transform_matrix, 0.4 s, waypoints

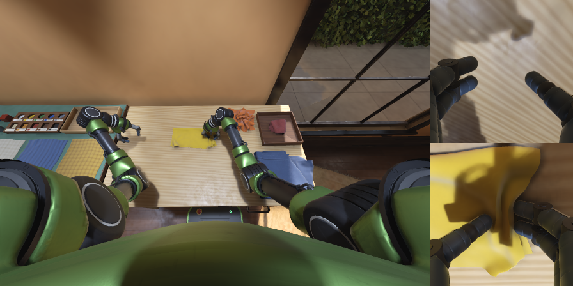R 571 24 815, 0 1 -100, 0 -100 -1, 21, tips 0 -18 142, 12 21 145, -12 20 145. L 520 479 907, 0 0 -100, 53 -85 0, 50, tips 0 34 145, 12 -33 147, -12 -33 147. Base. Head 0 62. Camera 99 2 1625, 47 0 -88, 0 -100 0
right matrix: 1.000 -0.001 0.001 0.571 -0.002 -1.000 0.013 0.024 0.001 -0.013 -1.000 0.815; gripper: 0.021; thumb: 0.000 -0.018 0.142; index: 0.012 0.021 0.145; middle: -0.012 0.020 0.145
left matrix: 0.851 0.525 -0.002 0.520 0.525 -0.851 0.000 0.479 -0.002 -0.001 -1.000 0.907; gripper: 0.050; thumb: 0.000 0.034 0.145; index: 0.012 -0.033 0.147; middle: -0.012 -0.033 0.147
base: 0.000 0.000 0.000
head: -0.002 1.082

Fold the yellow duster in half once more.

right matrix: 1.000 -0.007 0.001 0.571 -0.007 -1.000 0.012 0.028 0.001 -0.012 -1.000 0.815; gripper: 0.008; thumb: 0.000 -0.012 0.142; index: 0.012 0.013 0.144; middle: -0.012 0.013 0.144
left matrix: 0.851 0.525 -0.002 0.520 0.525 -0.851 0.000 0.479 -0.002 -0.001 -1.000 0.906; middle: -0.012 -0.033 0.146
